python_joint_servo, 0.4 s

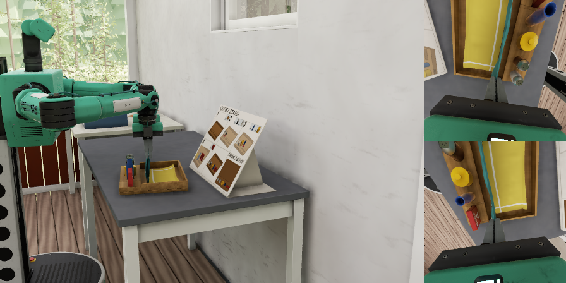R joints 94 71 -93 115 92 -90 -44, 500 -377 139, 0 0 -100, 100 -2 0, 2. L joints 86 -4 -84 83 86 -96 -4, 506 -166 137, -1 1 -100, -100 3 1, 2. Torso joints 575. Base. Camera 417 -2006 546, 19 96 -22, 98 -20 -1
right.servo_j([1.646, 1.234, -1.624, 2.015, 1.598, -1.576, -0.768])
right.gripper.move(0.002)
left.servo_j([1.502, -0.071, -1.465, 1.456, 1.494, -1.676, -0.078])
left.gripper.move(0.002)
torso.move(0.575)
base.move(0.000, 0.000, 0.000)

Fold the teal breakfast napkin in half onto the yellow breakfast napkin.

right.servo_j([1.593, 1.162, -1.649, 1.900, 1.558, -1.511, -0.812])
right.gripper.move(0.000)
left.servo_j([1.465, -0.081, -1.497, 1.342, 1.450, -1.629, -0.181])
left.gripper.move(0.000)
torso.move(0.574)
